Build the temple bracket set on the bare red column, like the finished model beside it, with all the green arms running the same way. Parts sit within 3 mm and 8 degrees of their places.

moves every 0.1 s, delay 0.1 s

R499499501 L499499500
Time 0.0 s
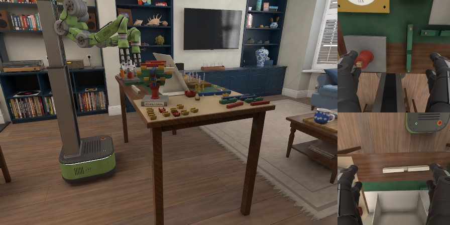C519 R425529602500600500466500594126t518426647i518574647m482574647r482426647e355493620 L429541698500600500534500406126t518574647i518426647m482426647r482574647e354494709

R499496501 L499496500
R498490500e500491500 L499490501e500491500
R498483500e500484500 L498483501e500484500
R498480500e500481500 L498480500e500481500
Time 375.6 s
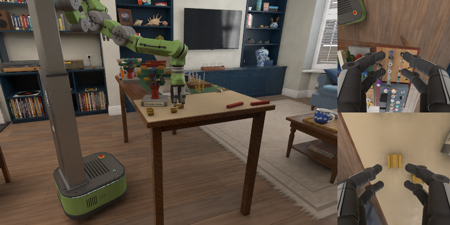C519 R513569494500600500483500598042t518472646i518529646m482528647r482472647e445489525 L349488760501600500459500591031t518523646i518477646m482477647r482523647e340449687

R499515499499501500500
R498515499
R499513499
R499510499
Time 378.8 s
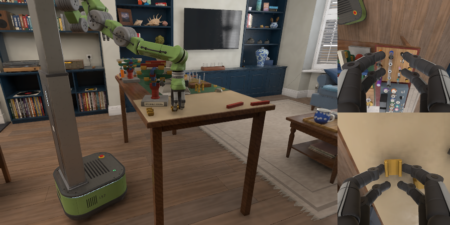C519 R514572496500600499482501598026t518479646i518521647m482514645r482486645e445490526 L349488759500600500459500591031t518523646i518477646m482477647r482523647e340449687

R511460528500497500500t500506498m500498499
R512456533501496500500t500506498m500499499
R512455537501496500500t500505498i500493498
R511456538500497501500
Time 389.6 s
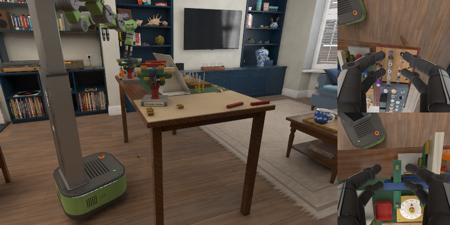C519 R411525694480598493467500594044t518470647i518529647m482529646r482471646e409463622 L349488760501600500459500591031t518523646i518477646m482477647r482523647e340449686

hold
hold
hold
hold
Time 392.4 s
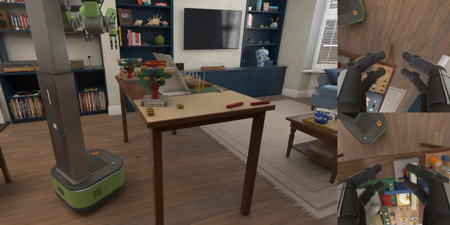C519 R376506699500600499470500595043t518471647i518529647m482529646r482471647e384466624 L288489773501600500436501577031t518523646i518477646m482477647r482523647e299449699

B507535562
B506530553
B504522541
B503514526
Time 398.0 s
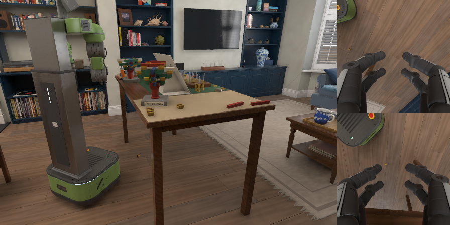C519 R346586713500600500454500589043t518471647i518529647m482529646r482471647e367544642 L246568771501600500424500565031t518523646i518477646m482477647r482523647e270528701

R500514499e500515501 L501514499e500516501
R501515499e500516501 L501514499e500516501
R501515499e500516501 L500515498e499516501
R501515498e500516501 L500515498e500516501
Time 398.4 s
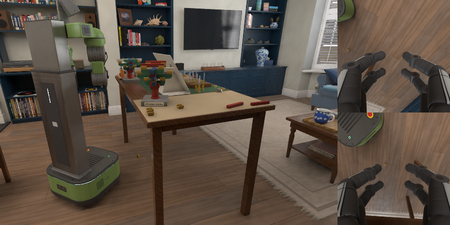C519 R346593714500600500454500589043t518471647i518529647m482529646r482471647e367553643 L246576771501600500424500565031t518523646i518477646m482477647r482523647e270536701

R500515498e500515501 L500514499e500516501
R500515499e499515501 L501514499e500515501
R500514499e499514502 L501513499e499515502
R501513499e499515502 L501513498e499515502
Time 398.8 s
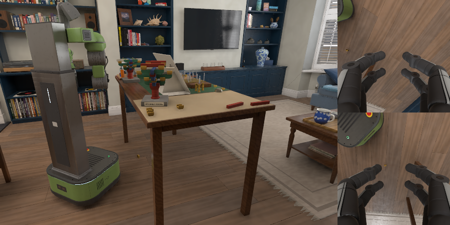C519 R345600714500600500454500589043t518471647i518529647m482529646r482471647e367559643 L246583771501600500424501565031t518523646i518477646m482477647r482523647e270543701

R501513499e500515501 L501512498e499515501
R501511499e499513502 L500511499e499513501
R500508499e499510502 L500508499e499510502
R500505499e499507502 L500505499e499507502
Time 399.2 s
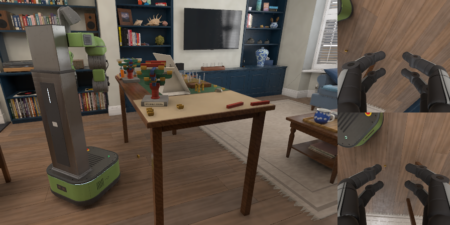C519 R346605714500600500454500589043t518471647i518529647m482529646r482471647e367565643 L246588771501600500424501564031t518523646i518477646m482477647r482523647e269548701

Re500502501 Le500502501
Re499500501 Le500501501
L501499498
hold
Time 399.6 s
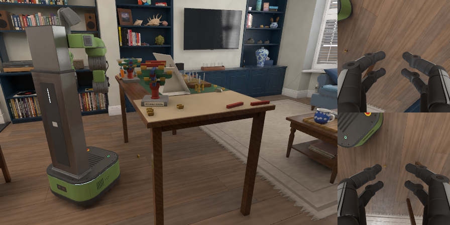C519 R346605714500600500454500589043t518471647i518529647m482529646r482471647e367566643 L246588771501600500424500565031t518523646i518477646m482477647r482523647e269549701

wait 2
R501502499 L501501499
R501505499e500505501 L501504499e500505501
R500508499e500509501 L501507499e500509501
R500511499e499512501 L500510498e499512501
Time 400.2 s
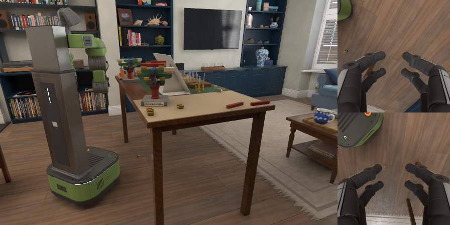C519 R346606714500600500454500589043t518471647i518529647m482529646r482471647e367567643 L246589771501600500424500565031t518523646i518477646m482477647r482523647e270550701

R500514499e500514501 L500513499e499515501
R500517498e500517501 L500516499e500517501
R501519498e500520501 L501519499e500520501
R501522499e500522501 L501522498e500523500
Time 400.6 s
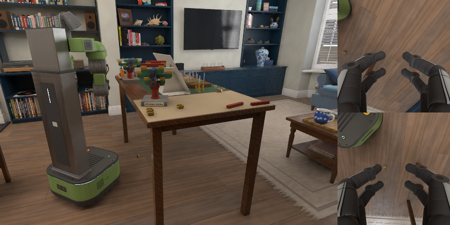C519 R345614713500600500454500589043t518471647i518529647m482529646r482471647e367575643 L246596771501600500424500565031t518523646i518477646m482477647r482523647e270558701

R500525499e500524501 L501525499e500525501
R500524499e499524501 L500523499e499524501
R501522499e500523501 L500521499e499523501
R501521499e500522501 L500520498e500523501
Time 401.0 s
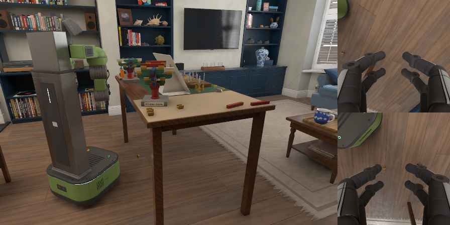C519 R345623713500600500454500589043t518471647i518529647m482529646r482471647e367583643 L247606771501600500424501565031t518523646i518477646m482477647r482523647e270566701

R500522499e500523501 L501522498e500523501
R500522499e499522501 L501521499e500522501
R500521499e500521501 L501521499e500522501
R501520499e500521501 L500520499e500522501
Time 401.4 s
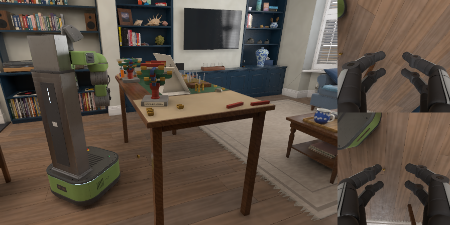C519 R346634714500600500454500589043t518471647i518529647m482529646r482471647e367595643 L246617771501600500424500565031t518523646i518477646m482477647r482523647e270578701

R501521499e500522501 L500521499e499522501
R500520499e500521501 L500519499e500521501
R500519499e499520501 L501518499e500520501
R500518499e500520501 L501518499e500520501
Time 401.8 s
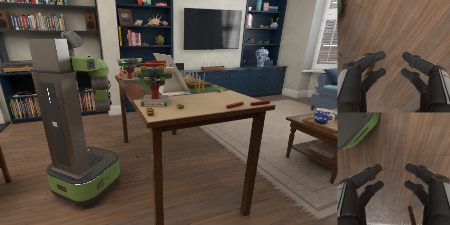C519 R346643713500600500454500589043t518471647i518529647m482529646r482471647e367604643 L246626771501600500424500565031t518523646i518477646m482477647r482523647e270588701

R501521499e500521501 L500520499e500521501
R500521499e500521501 L500520499e500522501
R500520499e500520501 L500519499e500521501
R500518499e500520501 L501518499e500520501
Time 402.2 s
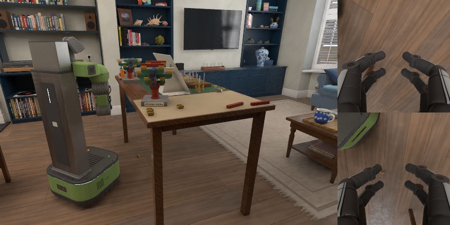C519 R345653713500600500454500589043t518471647i518529647m482529646r482471647e367613643 L246635771501600500424500564031t518523646i518477646m482477647r482523647e270597701

R501519499e500520501 L501518499e500520500
R501519499e500520501 L500519499e500520500
R500519499e500519501 L500519499e500520501
R500519500e500519501 L500518499e500520501
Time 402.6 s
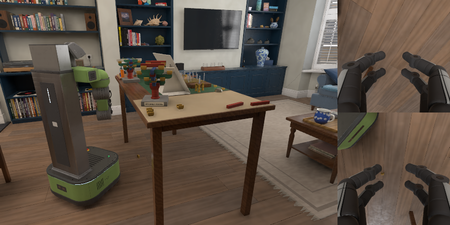C519 R346661713500600500454500589043t518471647i518529647m482529646r482471647e367622643 L246644771501600500424500565031t518523646i518477646m482477647r482523647e270605701

R500519500e500520501 L501518499e500520501
R501519499e500520501 L501518499e500520500
R500518499e500519501 L500518499e500519500
R500518499e500519501 L500517499e500519501
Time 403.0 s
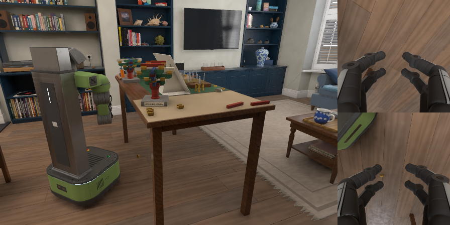C519 R346670713500600500454500589043t518471647i518529647m482529646r482471647e367630643 L247652771501600500424500565031t518523646i518477646m482477647r482523647e270614701

R500518499e500519501 L500518499e500519501
R501517499e500518501 L501517499e500519501
R501517499e500518501 L501517499e500519501
R500519499e500519501 L500518499e500519501
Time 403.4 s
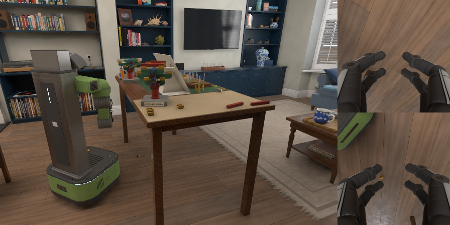C519 R346677713500600500454500589043t518471647i518529647m482529646r482471647e367638643 L247660771501600500424500564031t518523646i518477646m482477647r482523647e270622701

R500518500e499518501 L500517499e500519501
R500516500e500517501 L500516499e500518501
R500516499e500518501 L500516499e500518501
R500518499e500519501 L500517499e500518501
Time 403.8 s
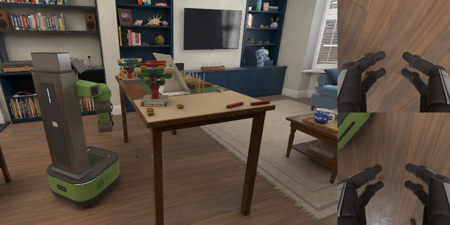C519 R346684713500600500454500589043t518471647i518529647m482529646r482471647e367644643 L246667771501600500424500564031t518523646i518477646m482477647r482523647e270628701

R500518499e500518501 L501517499e500518501
R500516500e500517501 L501516499e500517501
R501516500e500517501 L500516499e500518501
R501517499e500517501 L500516500e500518501
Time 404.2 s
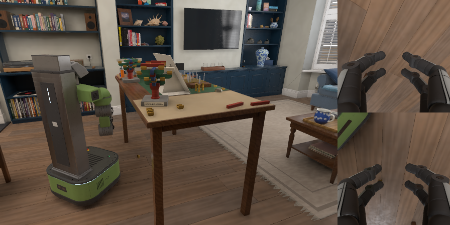C519 R346693713500600500454500589043t518471647i518529647m482529646r482471647e367654643 L247676770501600500424500565031t518523646i518477646m482477647r482523647e270637701

R500517499e500517500 L500516500e500517501
R500515499e500516501 L501514499e500516500
R500515500e500516501 L500514499e500516500
R500514500e500515501 L500514499e500516501
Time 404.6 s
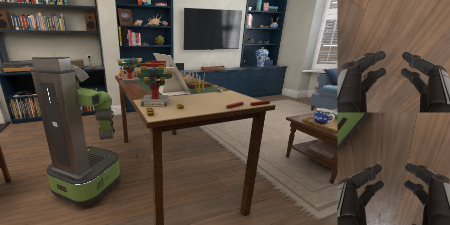C519 R346700713500600500454500589043t518471647i518529647m482529646r482471647e367661643 L247683770501600500424500565031t518523646i518477646m482477647r482523647e270644701

R500512499e499514501 L500512499e499514501
R500509499e499511501 L501508499e499511501
R500506499e499508501 L500505500e499507501
hold
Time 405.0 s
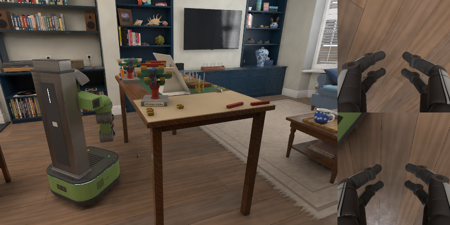C519 R346705713500600500454500589043t518471647i518529647m482529646r482471647e367665643 L246688770501600500424501564031t518523646i518477646m482477647r482523647e269648701

Re499501501 Le499502501
L501499499
R501500500
hold
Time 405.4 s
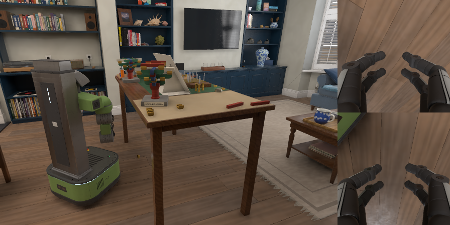C519 R346706713500600500454500589043t518471647i518529647m482529646r482471647e367666643 L247688771501600500424500565031t518523646i518477646m482477647r482523647e270649701

R501500500 L500499499
R506506500
R514514502500501500500
R523525504500502500500
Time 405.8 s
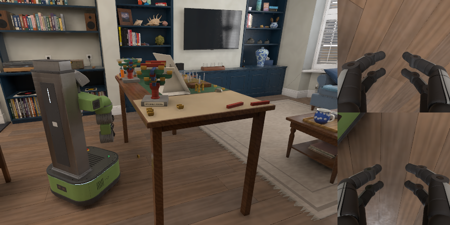C519 R347707714500600500454500589043t518471647i518529647m482529646r482471647e368668643 L246688770501600500424500565031t518523646i518477646m482477647r482523647e269649701

R531533506500502500500
R537539507500502500500
R540541507501503500500
R541543508501503500500
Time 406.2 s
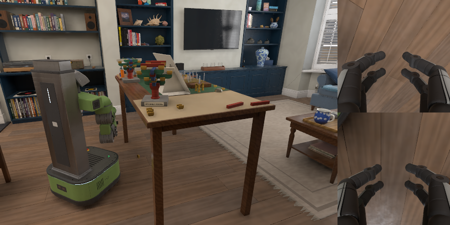C519 R361722716500600499457501590043t518471647i518529647m482529646r482471647e374678642 L246688770501600500424500565031t518523646i518477646m482477647r482523647e269649701

R542543508501503500500
R542541506501503500500
R544540504501503499500e515512499
R546538501
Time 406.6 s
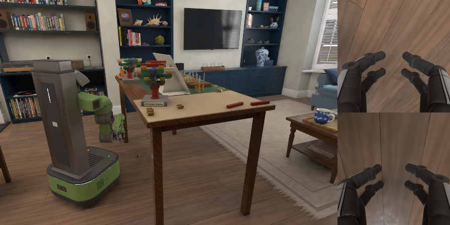C519 R380741718499600500461500592043t518471647i518529647m482529646r482471647e381685642 L246688770501600500424500565031t518523646i518477646m482477647r482523647e269649701

R547536498501502500500
R546534497501502500500
R543531497501502499500
R536525498501502499500
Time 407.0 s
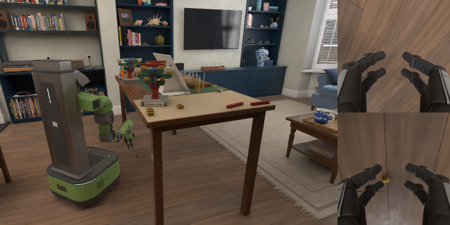C519 R400757717499600500464500593043t518471647i518529647m482529646r482471647e388689641 L246688770501600500424500565031t518523646i518477646m482477647r482523647e269649701

R528520498
R521514499
R515509499
R507505499500501500500
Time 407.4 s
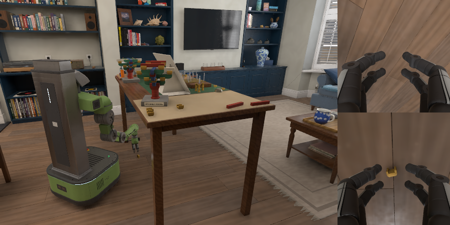C519 R411765716500600500465500594043t518471647i518529647m482529646r482471647e392690642 L246688770501600500424500565031t518523646i518477646m482477647r482523647e269649701

R502502499
hold
hold
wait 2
R499499501
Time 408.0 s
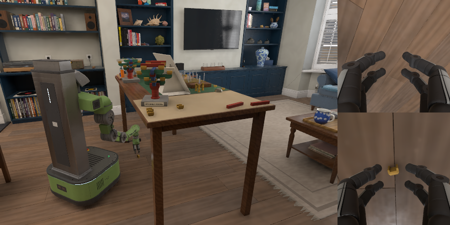C519 R412766716500600500466500594043t518471647i518529647m482529646r482471647e392690642 L246688770501600500424500565031t518523646i518477646m482477647r482523647e269649701

R499500502
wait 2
R500499500
hold
R500501500500498500500
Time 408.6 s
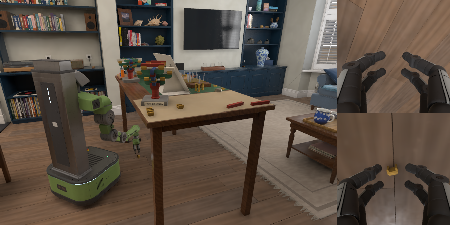C519 R412766716500600500466500594043t518471647i518529647m482529646r482471647e392690643 L246688770501600500424500565031t518523646i518477646m482477647r482523647e269649701

R501506498500495500500
R501511497501493500500
R500516496501490500500
R500518496500489500500
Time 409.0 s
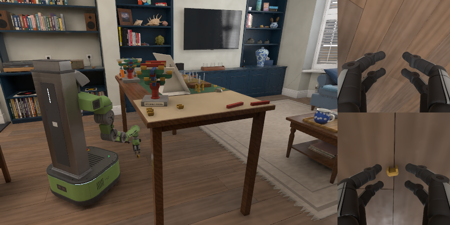C519 R412770716500600500458500591043t518471647i518529647m482529646r482471647e392691643 L246688770501600500424500565031t518523646i518477646m482477647r482523647e269649701

R501517497500492500500
R501517499500495500500
R500517500
R500516499
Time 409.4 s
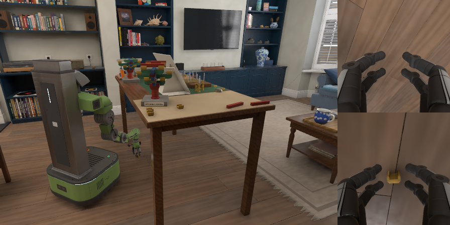C519 R412777715500600500449500586043t518471647i518529647m482529646r482471647e392692644 L246688770501600500424500565031t518523646i518477646m482477647r482523647e269649701

R500513499
R500508500
R499503500501500500500
R500500500
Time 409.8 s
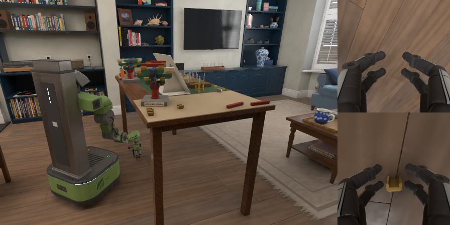C519 R412782714500600500449500586043t518471647i518529647m482529646r482471647e393692645 L246688770501600500424500565031t518523646i518477646m482477647r482523647e269649701

hold
Rt500506500i500495500m500496501r500506500
Ri500490500m500490501
Rt500506500i500495500m500490500
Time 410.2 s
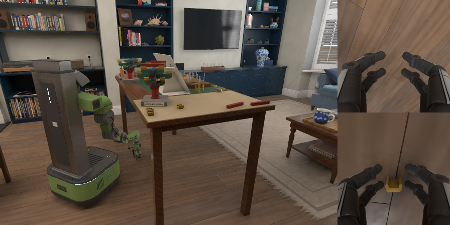C519 R412783714500600500449500586035t518475647i518526647m482526647r482475647e393692645 L246688770501600500424500565031t518523646i518477646m482477647r482523647e269649701

Rt500506500i500495500m500494500r500506500
Rt500503499i500497499m500497499r500504499
Rt500506498i500491497m500492497r500510497
Rt500509496i500485495m500485494r500515494
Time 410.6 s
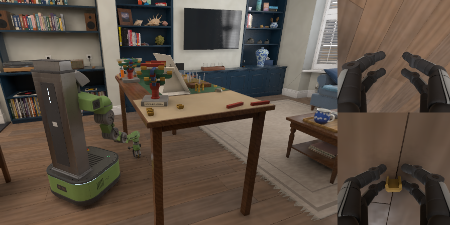C519 R412783714500600500449500586023t518481646i518520646m482521647r482478647e393692645 L246688770501600500424500565031t518523646i518477646m482477647r482523647e269649701

Rt500511496i500484494m500482493r500518493
Rt500507497i500489496r500517494
Rt500502499i500497499m500485495r500515495
Rt500491504i500513506m500499501r500502501
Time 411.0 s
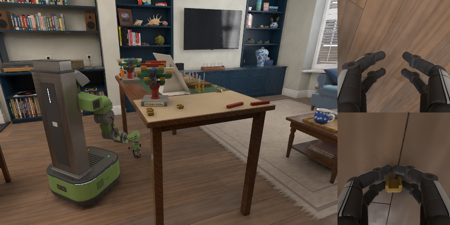C519 R412783714500600500449500586000t518490642i518505641m482520646r482479646e393692645 L246688770501600500424500565031t518523646i518477646m482477647r482523647e269649701

hold
Rr500503501
Rm500496500r500504500
R500500500m500496499r500505499e500496503
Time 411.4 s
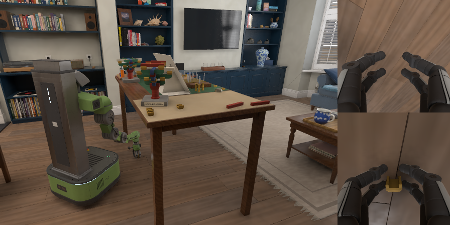C519 R412783714500600500449500586021t518481646i518518647m482522648r482478648e393692645 L246688770501600500424500565031t518523646i518477646m482477647r482523647e269649701

Rm500495499
Rr500505499
R500496500m500495498r500506498
R500486499m500494498
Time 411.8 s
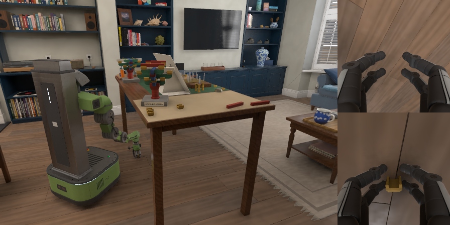C519 R412782715500600500449500586022t518481647i518519647m482521648r482479648e393691645 L246688770501600500424500565031t518523646i518477646m482477647r482523647e269649701

R502480499500494500500r500507498
R505482497500483500500
R507486495500473500500m500493498r500507498
R509488494500468500500
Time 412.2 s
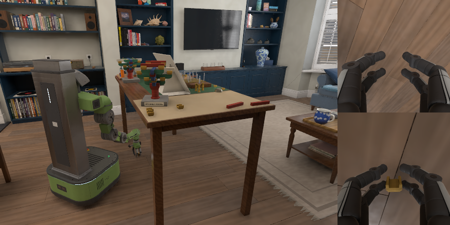C519 R414775713500600501430500572022t518481647i518519647m482521647r482479647e393691642 L246688770501600500424500565031t518523646i518477646m482477647r482523647e269649701

R510489494500466500500m500492497r500508497
R511490494499464500500
R510492494499464500500m500492497
R510495494500464500500m500491497r500509497
